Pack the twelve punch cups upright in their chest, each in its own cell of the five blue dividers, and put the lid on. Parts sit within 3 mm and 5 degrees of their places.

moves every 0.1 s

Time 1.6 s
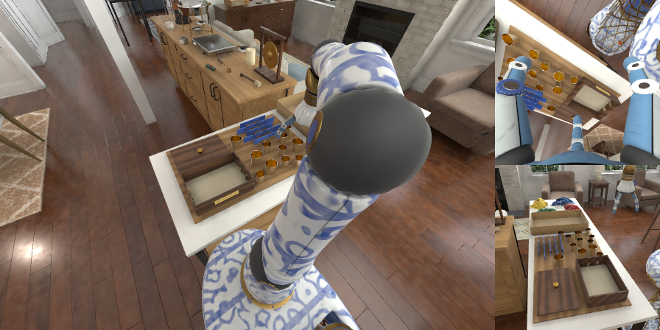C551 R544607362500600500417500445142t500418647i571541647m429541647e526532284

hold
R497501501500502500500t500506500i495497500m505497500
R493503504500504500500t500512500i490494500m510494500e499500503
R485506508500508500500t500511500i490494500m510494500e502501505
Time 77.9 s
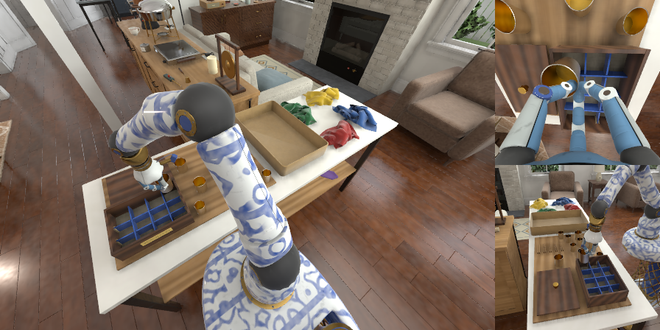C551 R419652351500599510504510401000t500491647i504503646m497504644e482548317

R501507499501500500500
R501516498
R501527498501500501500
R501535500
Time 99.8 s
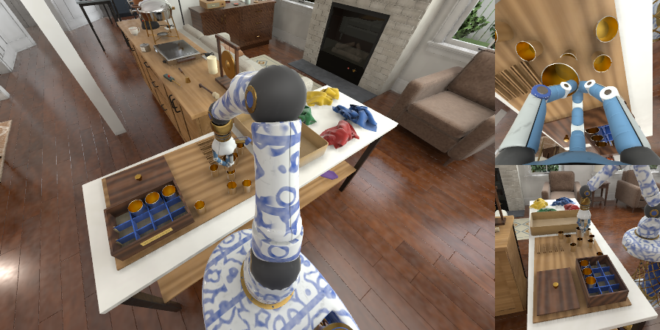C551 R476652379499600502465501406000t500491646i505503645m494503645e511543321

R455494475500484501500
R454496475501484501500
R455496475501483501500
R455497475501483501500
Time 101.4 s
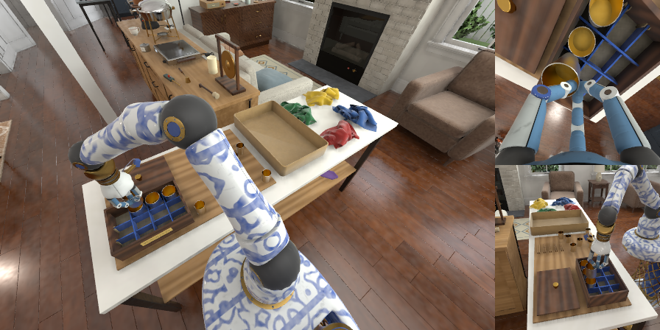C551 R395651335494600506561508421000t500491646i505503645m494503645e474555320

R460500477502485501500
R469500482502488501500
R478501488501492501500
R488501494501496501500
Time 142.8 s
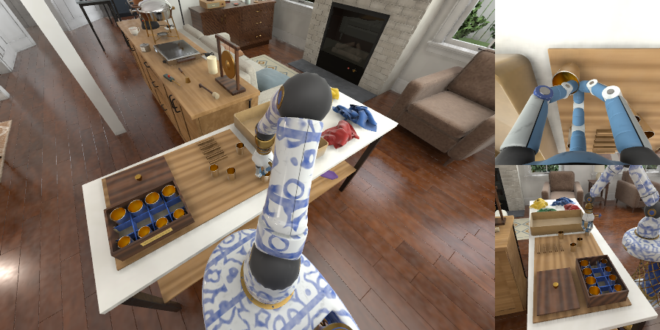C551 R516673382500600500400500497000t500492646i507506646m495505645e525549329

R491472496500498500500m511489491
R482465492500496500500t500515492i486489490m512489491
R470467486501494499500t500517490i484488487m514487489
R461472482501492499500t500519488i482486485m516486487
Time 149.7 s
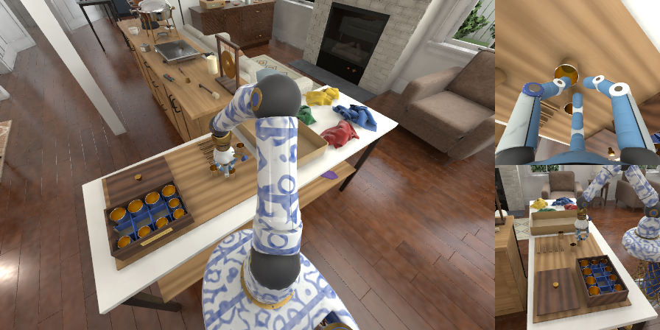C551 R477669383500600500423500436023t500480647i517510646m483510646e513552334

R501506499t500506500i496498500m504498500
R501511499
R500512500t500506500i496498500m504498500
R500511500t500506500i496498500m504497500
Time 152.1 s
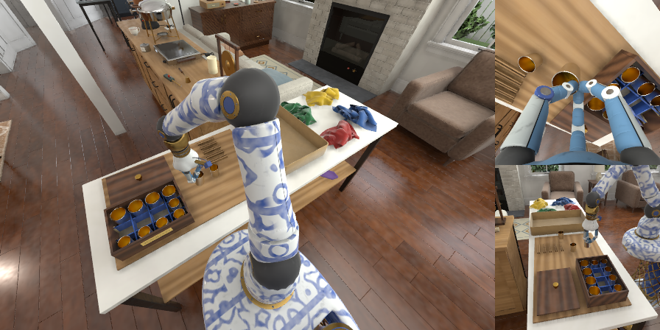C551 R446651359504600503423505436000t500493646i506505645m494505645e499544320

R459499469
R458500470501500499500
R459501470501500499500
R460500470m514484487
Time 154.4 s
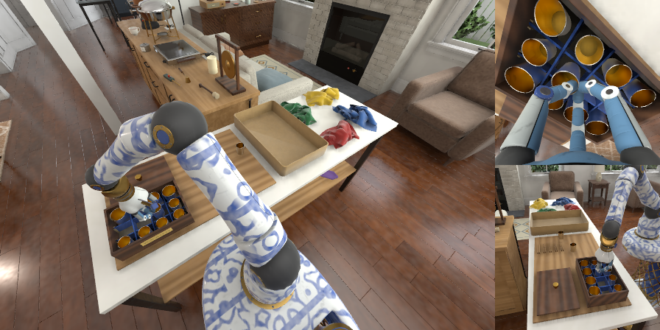C551 R409668332509599508424512436000t500492647i505504645m495504645e469557319

R500515500t501521486i486485487m509482489
R500507500
R500502500
Rt501522486i487485488m508482490
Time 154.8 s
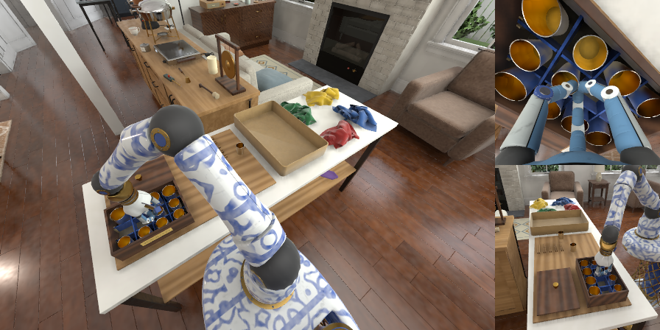C551 R409672332508599508424511436000t500492647i505504645m495504645e467559320

hold
hold
Rt500511494i493492495m506493496
R500500500500501500500t500500499i499500500m501500500
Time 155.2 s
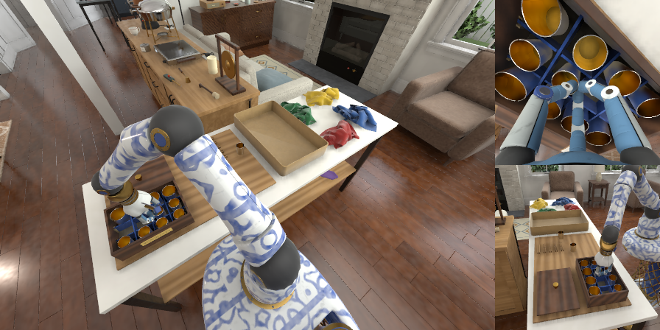C551 R409672332508599508424511437000t500491647i506504645m495504645e467559320

Rt500499500i501500500m499500500
Rt500499500i501501500m498500500
Rt500499499i502501499m498501499
R500498500t500498499i502501499m497501499
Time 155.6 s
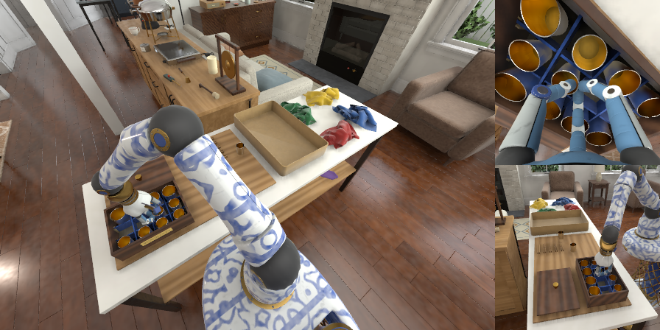C551 R409672332508599508423511437004t500489647i508506645m493506645e467560320

R500491500t500491499i508504500m491504500
R502484502t500491500i508504501m489505501
R510480512m492503502
R520479523499500501500i504502501
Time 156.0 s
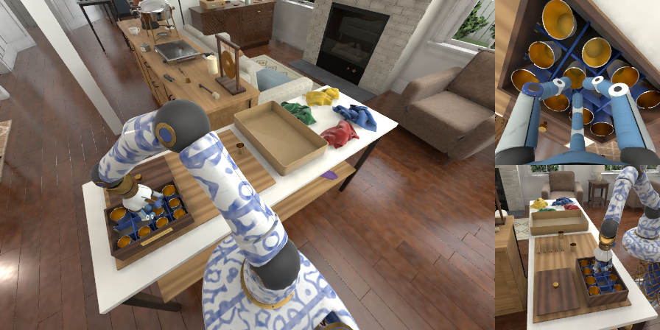C551 R412665336508599508423511437022t500480646i516509646m483510646e471556319

R529485533e529489512
R534492540498500501500
R535496542498500502500
R537498542498500502500
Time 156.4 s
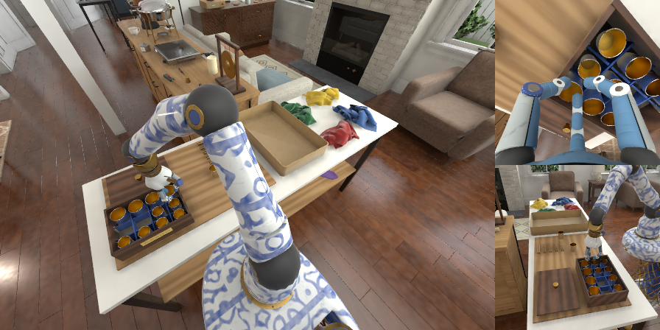C551 R427662353505600505423507437024t500480646i517510646m482510647e484552325

R537499542498500501500
R536500542498500501500
R537502543499500502500
R537503542499500502500
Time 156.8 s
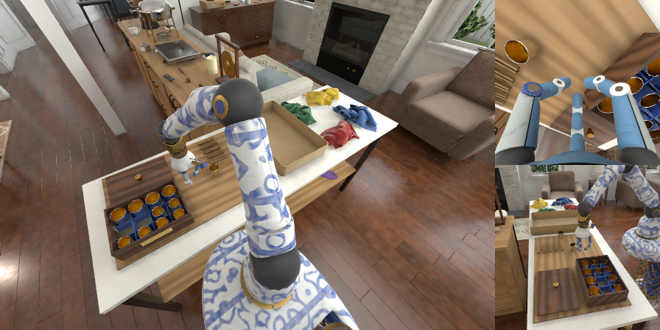C551 R443662371502600502423503436024t500480646i517510646m482510647e495553331

R535506541499500501500
R533509538499500501500
R525511529499500501500
R516512519
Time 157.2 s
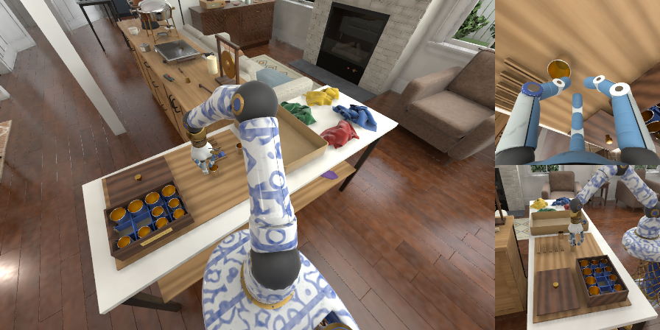C551 R455666386500600500423500436024t500480646i517510646m482510647e503558338

R508510509
R503506503
R500503500
hold
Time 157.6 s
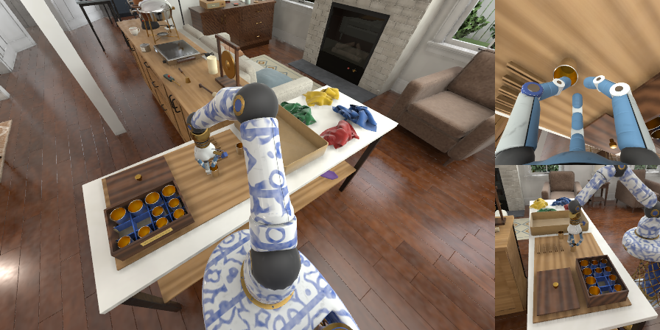C551 R457669387500600500423500436024t500480646i517510646m482510647e504560340

hold
hold
hold
R501505501t500505500i497498500m504498500
R501511501
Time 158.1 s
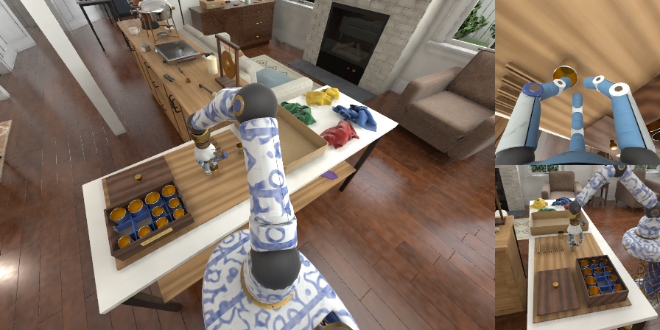C551 R457671387500600500423501436020t500482646i516509646m484509647e504560341

R500512501t500505500i496498500m504498500
R500510500t500505500i496498500m505498500
R500506500t500505500i496498500m504498500
Rt500505500i496497500m505497500
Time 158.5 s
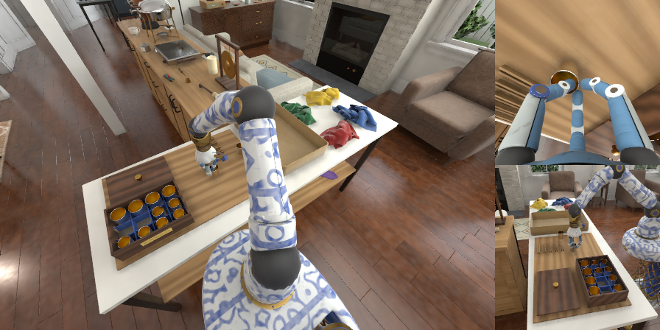C551 R457674388501600500423501436009t500488647i511507646m489507647e503562342

Rt500505500i496497500m505497500
Rt500505500i496497500m505497500
Rt500499500i498499500m503498500
Rt500507496i491495495m509494494
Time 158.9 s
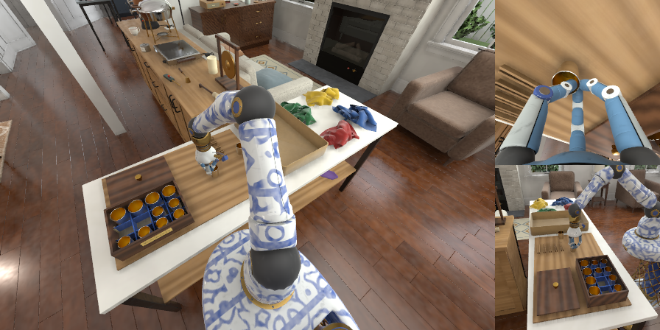C551 R457674388501600500423501436003t500490647i509505647m492505648e503562342

Rt500514491i483490488m517489487
R500498500t500520488i479487483m522486482
R500491499i481487485m521487483
R499483498i484488487m519487484
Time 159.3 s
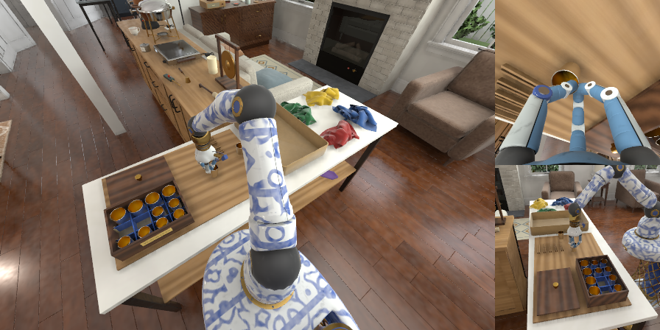C551 R457672387500600500423501436000t500492646i502505644m496504645e503561342

R494473494i484488486m519487484
R488464488500501500500t500518489
R479465478500501499500
R472471471500502498500
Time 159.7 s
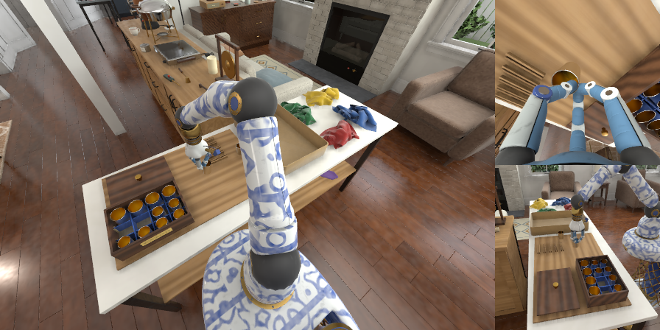C551 R450658380501600501422502437000t500492646i502505644m496504645e502554335

R466479466501502499500
R465486464501502499500
R464491463500502498500
R463494463500502498500e480500491
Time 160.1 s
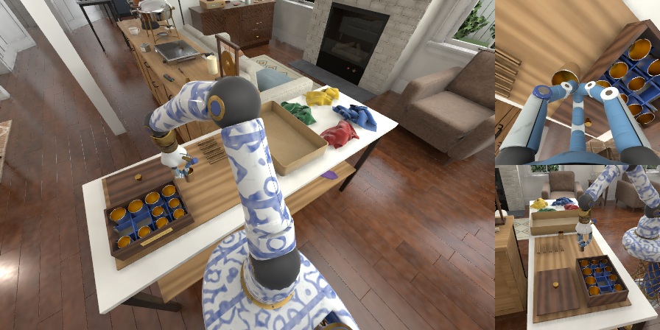C551 R434652364504600502420504440000t500492646i502505643m496504645e494550327

R464497463501502499500
R464499462501502499500
R463499461501502499500
R463500462501502499500
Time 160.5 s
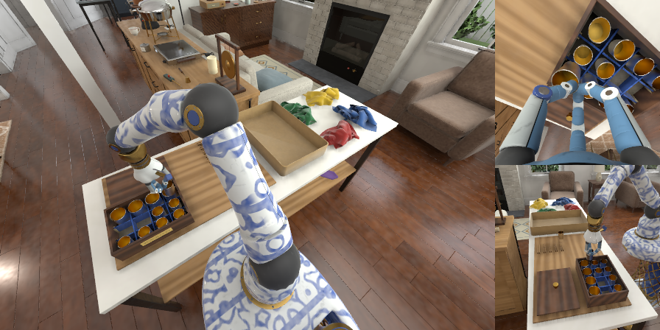C551 R418651348506600504418507443000t500492646i502505643m496504645e484551323

R463500462500502499500
R464500463500502499500
R464500464501502499500
R467501466501502499500
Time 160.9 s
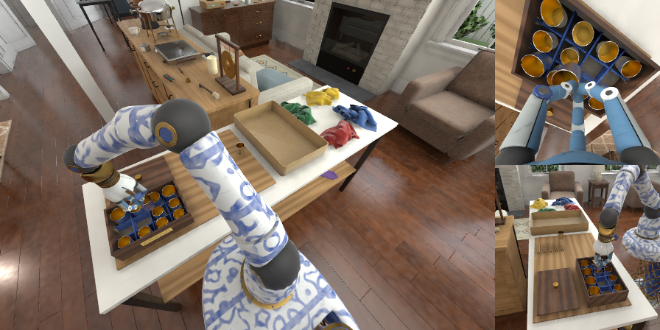C551 R402652332508600505417510446000t500491646i502505643m496504645e471555318

R474502472501502499500
R482501481
R490501490
R496501496
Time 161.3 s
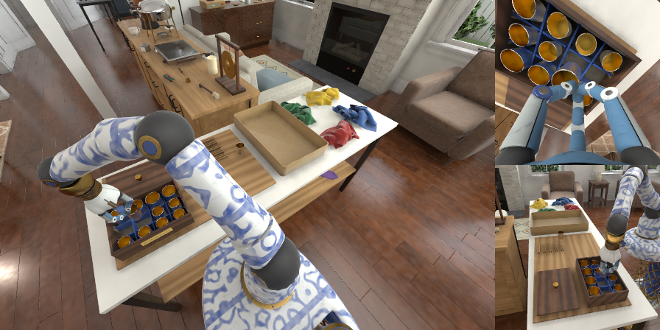C551 R395652325509599506416511447000t500491646i502505643m496504645e464559314

R498500498
hold
hold
hold
hold
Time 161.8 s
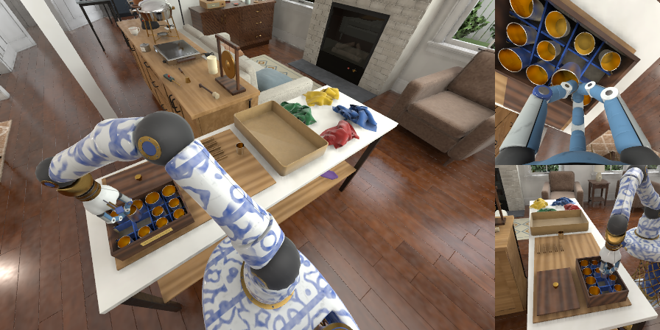C551 R394653324509599506416511447000t500491646i502505643m496504645e463559314

R500507501501501499500
R499516501502501498500
R499528501502500498500
R500536500
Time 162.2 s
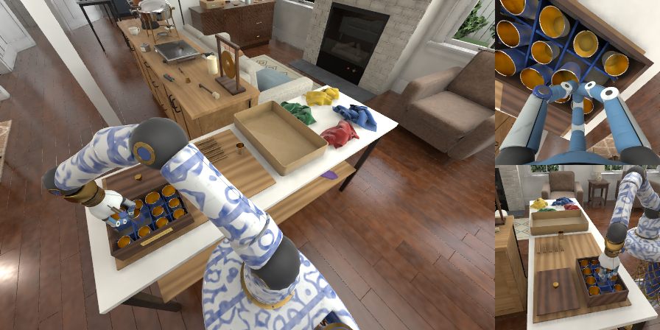C551 R394662325511599508416514448000t500491646i502505643m496504645e460562314

R500533500
R500525500
R500515500
R500507500
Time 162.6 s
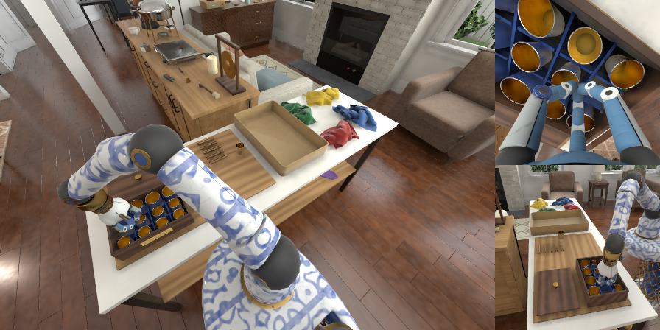C551 R394672325512599508416514448000t500491646i502505643m496504645e456567316

hold
hold
hold
hold
R500500500t500514492i488490490m515490488
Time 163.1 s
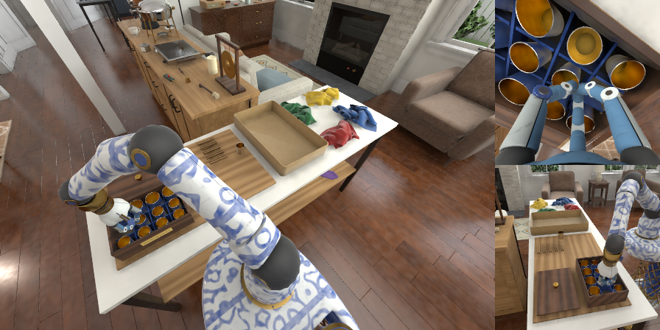C551 R394672325511599508416514448000t500491646i502505643m496504645e456567316

Rt500505498i496497497m505496497
R500500499t500499500i501500500m499500500
Rt500499500i501501500m499500500
Rt500498499i502501500m498500500
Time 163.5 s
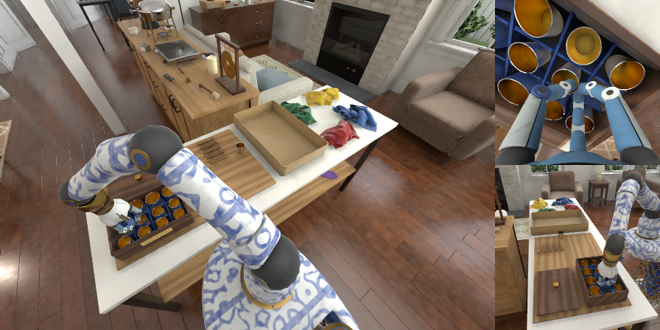C551 R394672324511599508416514448001t500489647i503506644m495505646e456568316

R501498500t500498499i502501500m498501500
R501492500t500495500i506502501m494503500
R502485502500501500500t500492500i510503501m491504500
R508479509500504500500i510503502e513489505
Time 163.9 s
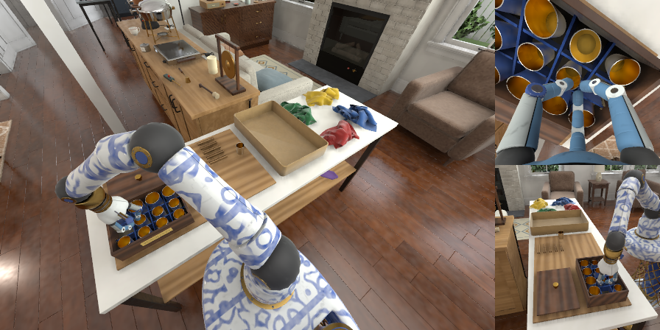C551 R395668325511599508415514449015t500482646i511508645m487508646e457566315

R516478519500508501500t500496500
R526485530500512502500m497501501
R532493537501515502500i502501501
R535497541501517502500
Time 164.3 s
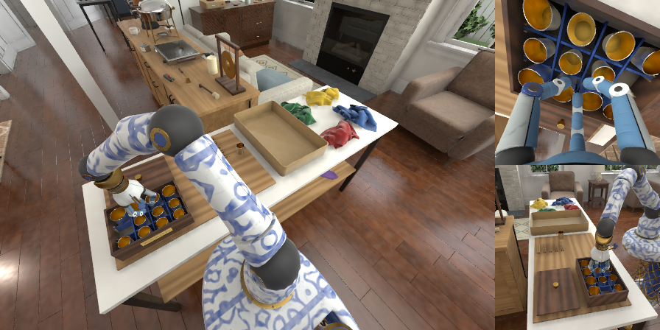C551 R407662339510599507406511466023t500480646i516510646m483510647e467559319

R536498542501518502500
R536499542501517502500i501500500
R536499541500517502500
R536499541500517502500
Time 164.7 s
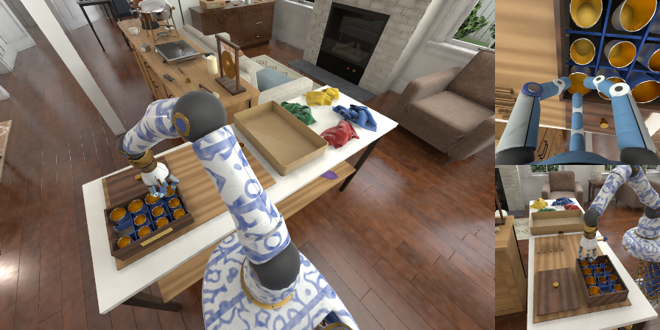C551 R423662357507600505401508493023t500480646i517510646m483510647e478555324

R536499541501517502500
R535499541501517501500
R536499542500517501500
R536500542500517502500
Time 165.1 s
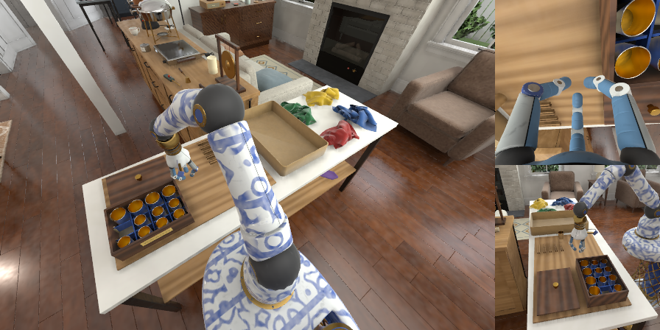C551 R439662375506600503402505519023t500480646i517510646m483510647e486554329

R536500541501517502500
R535500541501517502500
R536500541500517501500
R536501541500517501500
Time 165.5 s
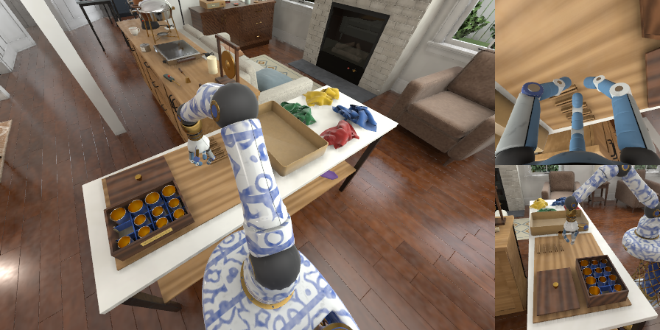C551 R454662393504600502410503544023t500480646i517510646m483510647e493557335

R536501541500517502500
R536502542500517502500
R535502541500517501500e515518519
R536503541501517501500e515521520
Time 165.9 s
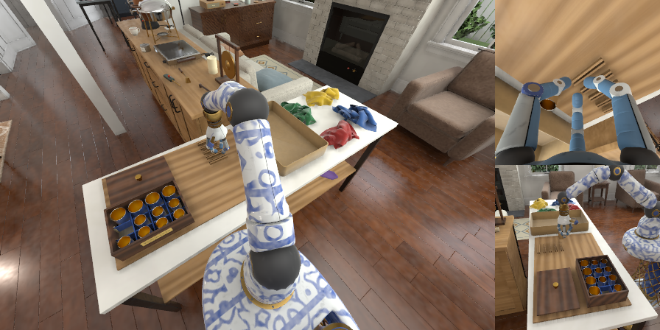C551 R470663411502600501425501566023t500480646i517510646m483510647e499564343

R536504541501517501500
R535506540500516501500
R531508537500515501500
R526510529500512501500
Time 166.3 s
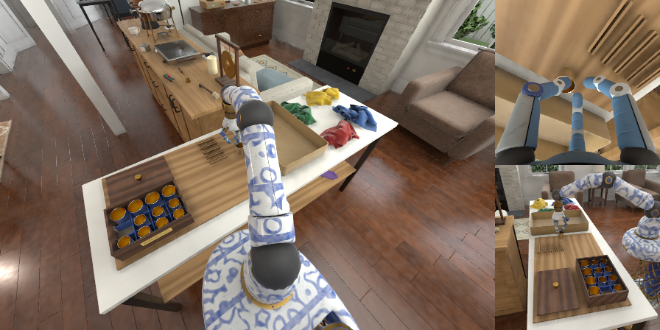C551 R485665428501600500442501582023t500480646i517510646m483510647e504577352

R516510519500508501500
R509508510501504500500
R503506504
hold
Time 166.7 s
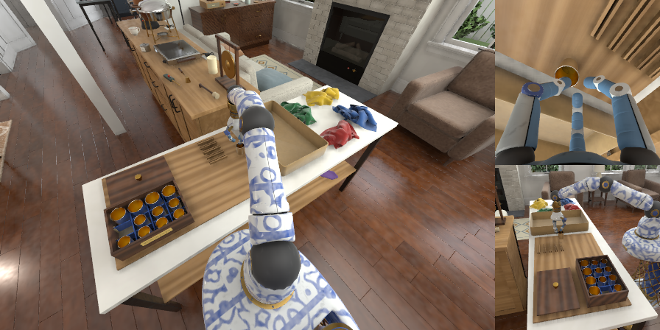C551 R488669432500600500447500585023t500480646i517510646m483510647e506584356

R500500500500501500500
hold
R500500500500500500500
hold
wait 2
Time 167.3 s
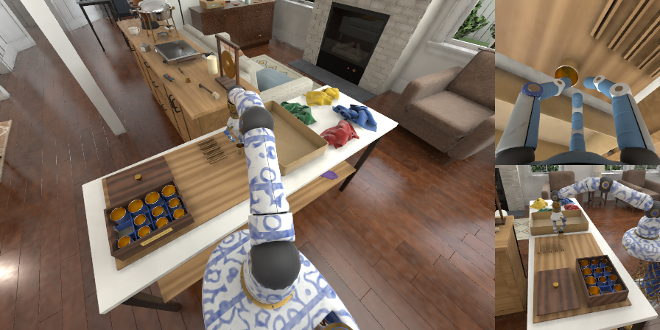C551 R488669432500600500447500585023t500480646i517510646m483510647e506584356

R500505500t500504500i496498500m504498500
R499511500
R499513500t500504500i496497500m505497500
R500510501t500504500i496497500m505497500
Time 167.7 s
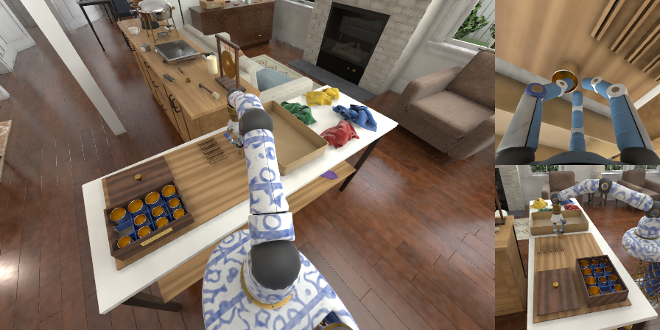C551 R488673432500600500447500585014t500484646i513508647m487507647e505586356

R500505500t500504500i496497500m505497500
R500502500t500504500i496498500m505497500
Rt500504500i495498500m505497500
Rt500505500i495498500m505497500
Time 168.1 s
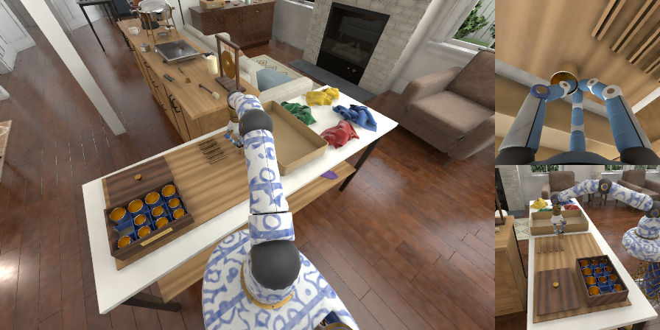C551 R488674432500600500447500585004t500489647i508505647m493504648e505587357

Rt500499500i495497500m501499499
Rt500501499i498499499m503498498
Rt500509495i490494493m512493492
R500498500t500516491i482489486m520488486
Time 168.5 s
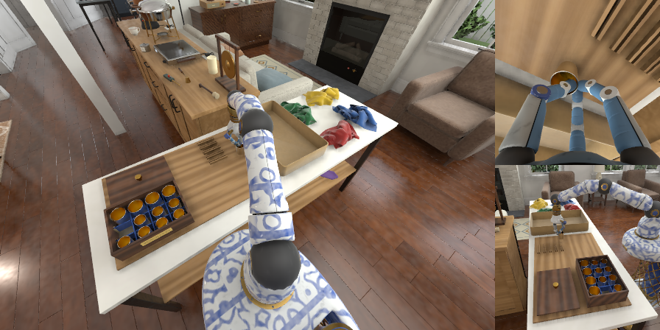C551 R488674432500600500447500585000t500490646i506504646m494503647e505587357

R500491499t500520489i477487482m525486481
R498484498500501500500
R492474491500504500500
R485467483500507500500m523486482
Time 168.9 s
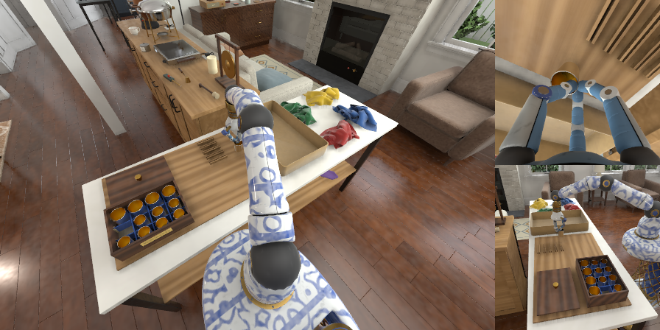C551 R486666429500600500451500587000t500491646i506504646m495503646e505581354

R477469474499510501500
R471475467499513501500
R468481463499515501500
R467485462499515501500
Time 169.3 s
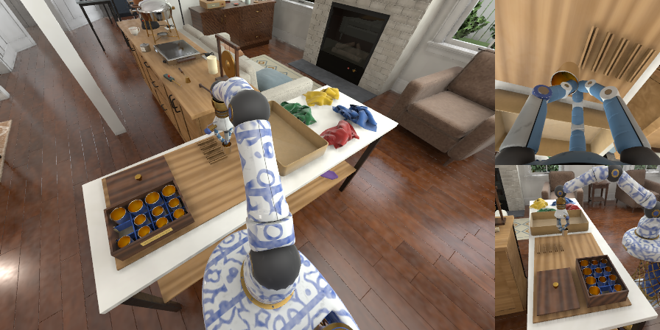C551 R473656415499600500470499595000t500491646i506504646m495503646e500566345

R467489462498515501500
R466492461498515501500
R465494461498516501500
R465495460498516501500
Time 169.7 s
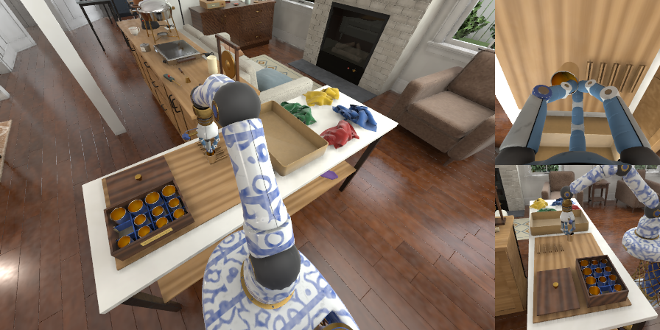C551 R457652398497600499493501600000t500491646i506504646m495503646e494556335

R466496460498516500500
R466497461498516501500
R466498461498516501500
R466498461498516501500e489492483
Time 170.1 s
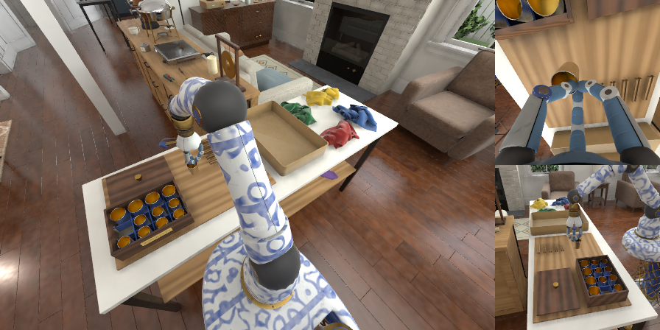C551 R442651381496600498518503598000t500491646i506504646m495503646e487551325

R466499461498515500500e489494484
R466500461498515500500
R465499461498516501500
R466499461498516501500
